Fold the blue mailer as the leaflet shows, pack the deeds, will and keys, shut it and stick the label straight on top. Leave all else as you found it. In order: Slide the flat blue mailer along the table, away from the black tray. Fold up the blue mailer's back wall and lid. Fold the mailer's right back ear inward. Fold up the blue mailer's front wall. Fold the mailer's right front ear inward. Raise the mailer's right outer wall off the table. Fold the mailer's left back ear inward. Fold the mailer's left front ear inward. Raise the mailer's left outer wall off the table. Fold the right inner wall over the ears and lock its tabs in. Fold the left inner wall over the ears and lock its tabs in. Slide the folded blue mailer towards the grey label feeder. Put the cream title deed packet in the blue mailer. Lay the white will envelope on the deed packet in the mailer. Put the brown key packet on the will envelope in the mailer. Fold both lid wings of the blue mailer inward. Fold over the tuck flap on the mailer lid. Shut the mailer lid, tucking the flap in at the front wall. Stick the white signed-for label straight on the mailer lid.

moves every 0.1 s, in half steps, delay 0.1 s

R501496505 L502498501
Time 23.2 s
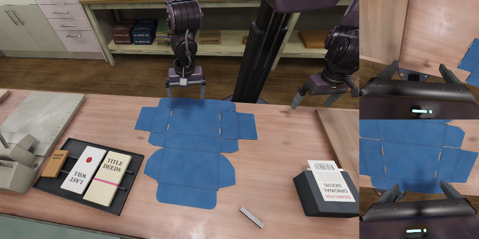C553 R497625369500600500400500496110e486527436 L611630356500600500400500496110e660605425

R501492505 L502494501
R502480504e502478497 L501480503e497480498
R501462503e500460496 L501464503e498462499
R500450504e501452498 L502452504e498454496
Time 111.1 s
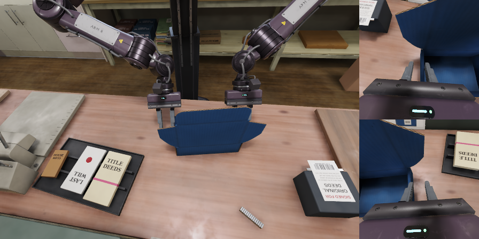C553 R474628337500580440400500500030e397548400 L545630336497580440400503509030e612543413

R399484532513512498540e444462546 L519486511514532496500
R407488514512512500540 L519484511514532496500
R420492491512510500540 L521486512514530496500
R437502457513510498540 L522488510514530496500
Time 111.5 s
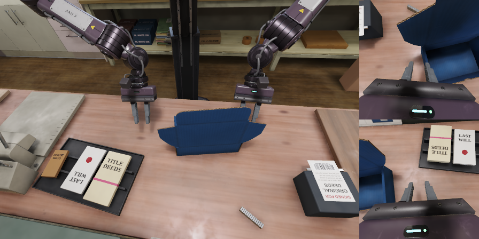C553 R452625341496585448400500508037e386541408 L549626338487586451405504532030e616537415

R450510426513510498540 L522486510515530495500
R457512411512510500540 L522486510515530495500
R461512406512512500532 L522486510514530496500
R461512406511512497500e550508445 L523484513512530495500
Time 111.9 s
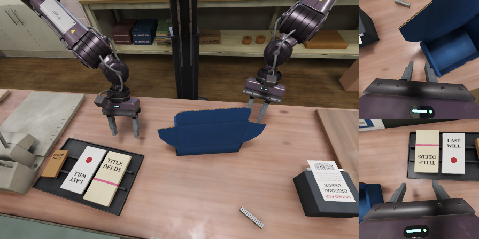C553 R441628324493590456401500516079e392542401 L554624340480591464416502554030e617533415

R460512408510510499500 L521484512512528495500
R460512408510510499500 L513490510508516498500
R465512416510510499500 L504496505503506499500
R477506448
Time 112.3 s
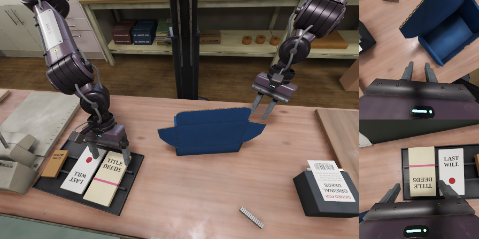C553 R433631303492593465403501524102e406544389 L557621342477594475426500567030e617530415

R491500483502502501500
R496496502
L500498504
hold
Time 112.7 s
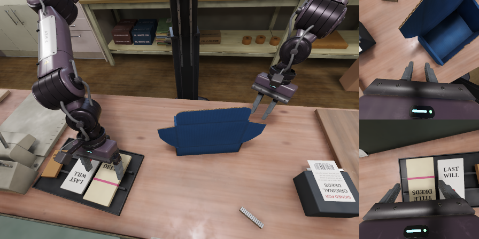C553 R431632298491594467403500526102e408544388 L557621342477594475426500567030e617530415

hold
L500502500
R499500502 L500502500
hold
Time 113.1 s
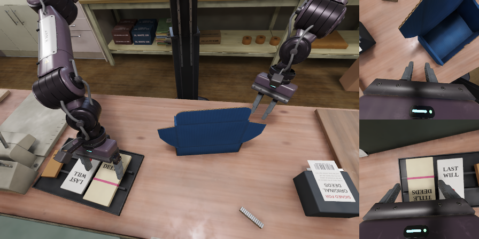C553 R431632298491594467403500526102e408544387 L557622341477594475426500567030e617530414

R500498504
hold
hold
R500530504
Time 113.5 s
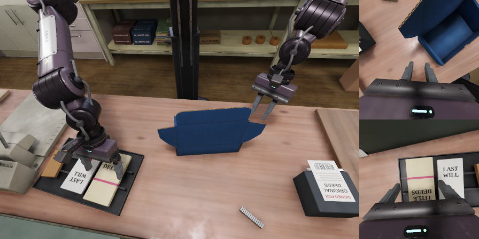C553 R431632298491594467403500526102e408544388 L557622341477594475426500567030e617530414

R499560506500500500497
R499556506
R500532504
R500514504
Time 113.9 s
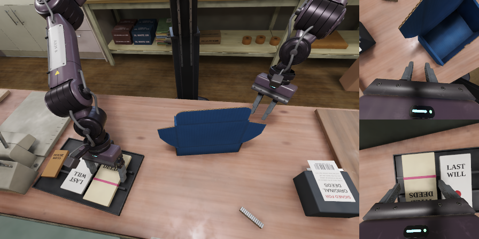C553 R430642299491594467403500526102e412548387 L557622341477594475426500567030e617530414

R501506505
R501500503500500500497
hold
R502496501498500499497
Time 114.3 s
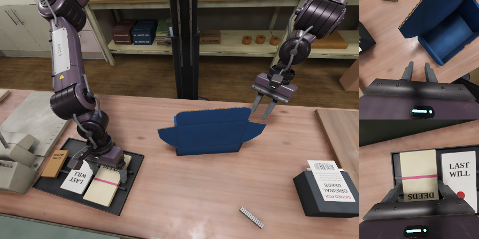C553 R430644299491594467403500526096e412549387 L557622341477594475426500567030e617530414

hold
R500498504500500500497
hold
R501498503500500500497
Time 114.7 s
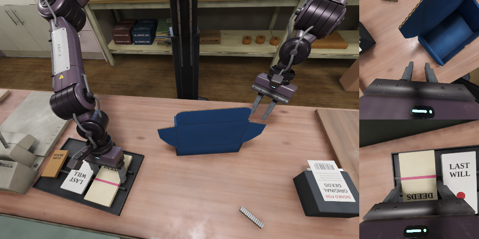C553 R430644299491594467403500526090e412549388 L557622341477594475426500567030e617530414

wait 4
R501496503
hold
hold
R500454507e486480497
R504418516499498502500e466464503
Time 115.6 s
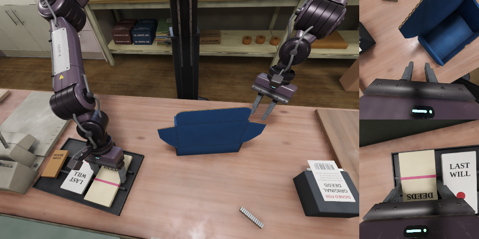C553 R431641299491594467403500526090e410547388 L557622341477594475426500567030e617530414

R511426536499486502500
R522458559500470500500
R526478570501464498500
R531486575501462498500
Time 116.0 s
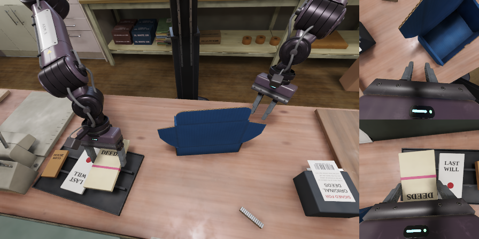C553 R435630310497594466400500508090e398542395 L557622341477594475426500567030e617530414

R530488577500462500500
R530488577500462500500
R531488578500462500500
R531486578500464500500
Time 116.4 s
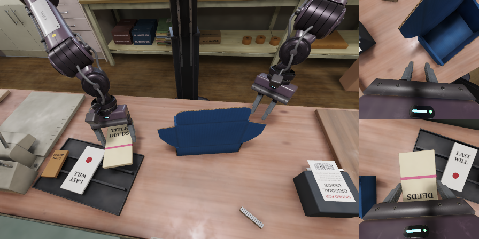C553 R441627327507594466402500479090e388538404 L557622341477594475426500567030e617530414

R531488578500464500500
R533488574500462500500
R540490562502462501500
R551492548502462501500e501496494
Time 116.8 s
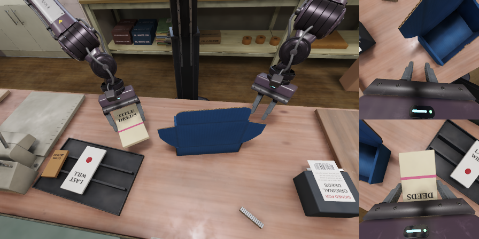C553 R449625342516594470412499452090e384536410 L557622341477594475426500567030e617530414

R564494530500462500500e516504477
R573496514501464498500e526516467
R579498506501464498500e537520456
R582498501500462500500e542520450
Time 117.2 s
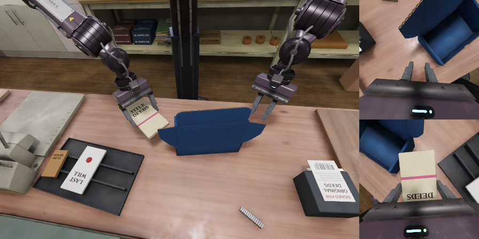C553 R464625346524594476430500429090e388538404 L557622341477594475426500567030e617530414

R583496499500462500500e549518447
R582498498500464500500
R583496499498464499500
R582498501500464500500
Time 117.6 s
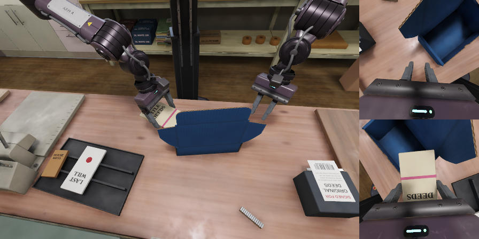C553 R482625346530594484453500412090e399542394 L557622341477594475426500567030e617530414

R580500497500462500500
R579502495500462500500
R577506491500464500500
R576510484498464499500
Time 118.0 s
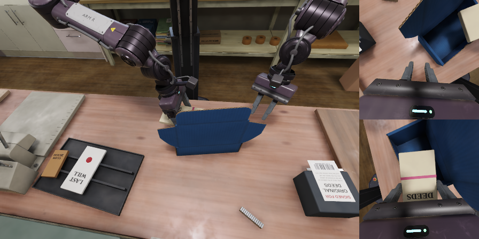C553 R500626344533594494480500402090e414544384 L557622341477594475426500567030e617530414

R575516478498462499500e590496459
R567516479500466500500
R540508486498480499500
hold
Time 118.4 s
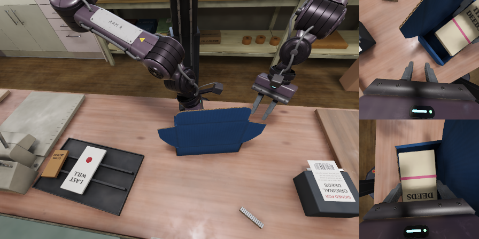C553 R514629340534594502504500400090e430543378 L558622341477594475426500567030e617530414

R496498502
hold
R496500502
R497518498
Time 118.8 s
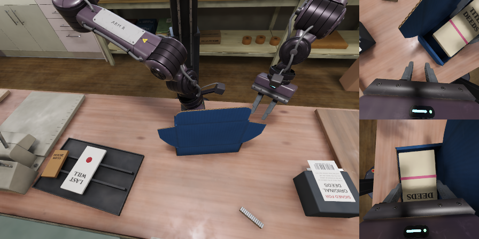C553 R514629340534594501504500400090e430544378 L557622341477594475426500567030e617530414

R494540494
R495566497
R497580498
R497566501
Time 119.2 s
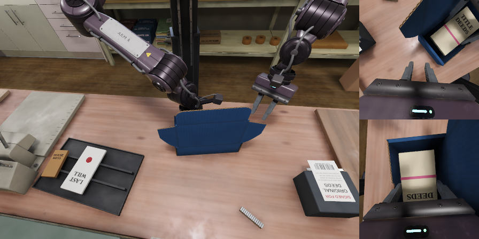C553 R513643339534594501504500400090e434549379 L558622341477594475426500567030e617530414

R499540502500500500508
R498518503
R498506503
hold
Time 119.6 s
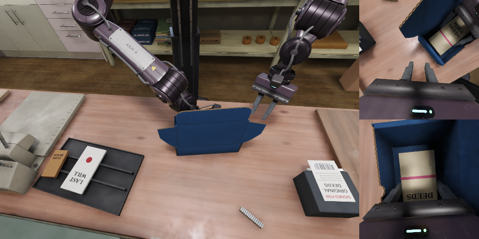C553 R514649339534594501504500400098e436552380 L558622341477594475426500567030e617530414

hold
hold
R498454503
R496410507
R489398507500504500500e463456488
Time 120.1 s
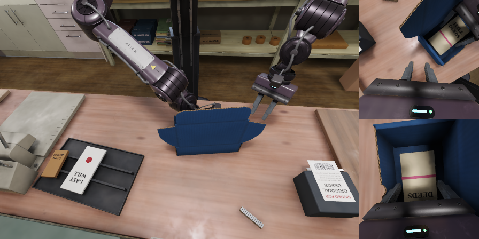C553 R514642339534594501504500400098e432548379 L558622341477594475426500567030e617530414

R479414513500510500500
R456440521500520500500
R432468530500530500500
R420484528500536500500
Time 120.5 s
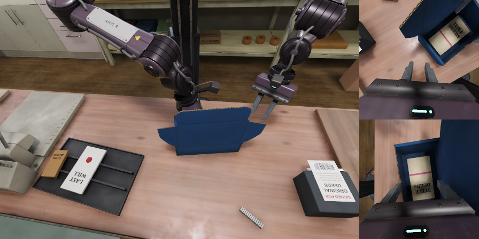C553 R507626342534594497492500400098e418543382 L558622341477594475426500567030e617530414

R416490521500538500500
R416492514500536500500
R416496510501536498500
R415500507501536498500
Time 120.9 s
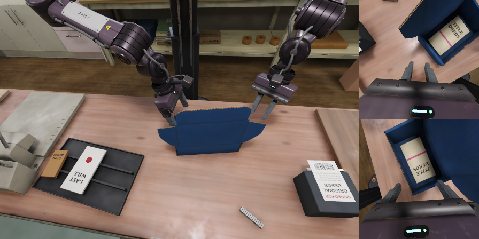C553 R490624346532594488468499405098e405543389 L557622341477594475426500567030e617530414

R416500505500536500500e448482542
R415500507502536501500
R415498504500536500500
R415498504500538500500
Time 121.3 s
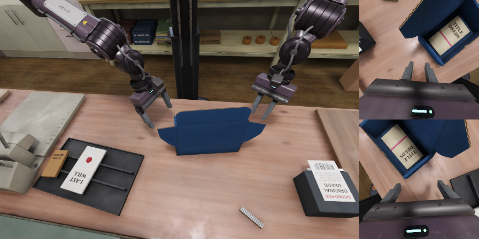C553 R469624347527594480440500420098e389538403 L557622341477594475426500567030e617530414

R415500504500538500500
R418500494500536500500
R421502485500536500500
R429506471500536500500
